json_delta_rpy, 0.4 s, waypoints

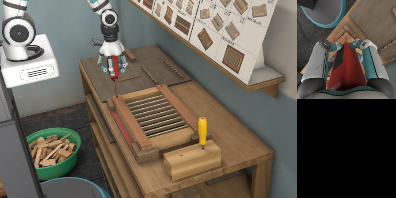R 403 0 197, -2 5 -100, 98 -18 -3, 39, tips 0 -29 145, 27 -11 146, 20 19 145, -7 24 144, -24 -4 144. Base. Camera 82 -1422 882, 27 82 -50, 93 -35 -8

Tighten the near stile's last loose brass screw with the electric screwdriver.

{"arm": {"position": {"x": 0.8, "y": 0.1, "z": 0.6}, "grip": 0.15, "thumb": {"thumb_x": 0.0, "thumb_y": 29.0, "thumb_z": -16.9}, "index": {"index_x": -38.9, "index_y": 15.4, "index_z": -28.8}, "middle": {"middle_x": -25.1, "middle_y": -27.3, "middle_z": -24.9}, "ring": {"ring_x": 13.6, "ring_y": -34.1, "ring_z": -24.5}, "little": {"little_x": 34.3, "little_y": 5.5, "little_z": -24.1}}, "base": {"forward": 0.0, "left": 0.2, "turn_left": 0.0}}
